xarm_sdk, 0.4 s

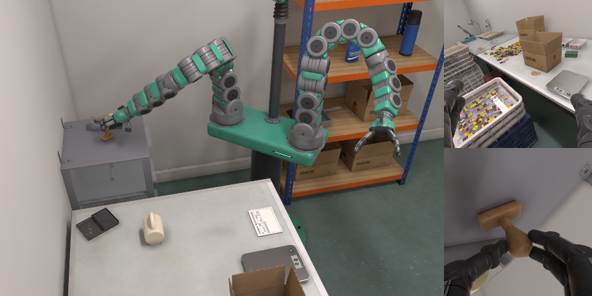R 512 -603 199, 28 -74 -62, 86 -10 51, 22, tips 0 -19 145, 12 20 146, -12 20 146. L 327 570 368, 94 12 -31, 3 -96 -27, 126, tips 0 75 145, 12 -74 147, -12 -74 147. Camera 1740 716 1360, -70 -40 -60, -49 87 -1
right.set_servo_cartesian([512.2, -603.1, 199.0, 140.5, 37.1, 56.9])
right.set_gripper_position(149)
right.move_thumb(0.0, -19.4, 145.2)
right.move_index(11.5, 19.8, 146.4)
right.move_middle(-11.5, 19.6, 146.4)
left.set_servo_cartesian([326.9, 569.9, 367.9, -139.8, -65.7, -35.6])
left.set_gripper_position(850)
left.move_thumb(0.0, 75.2, 145.4)
left.move_index(11.5, -74.1, 146.5)
left.move_middle(-11.5, -74.1, 146.5)

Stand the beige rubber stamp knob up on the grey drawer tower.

right.set_servo_cartesian([512.2, -603.3, 190.7, 140.6, 37.1, 56.9])
right.set_gripper_position(48)
right.move_thumb(0.0, -8.0, 141.3)
right.move_index(11.5, 11.5, 143.8)
right.move_middle(-11.5, 11.5, 143.9)
left.set_servo_cartesian([326.9, 569.8, 367.9, -139.8, -65.7, -35.6])
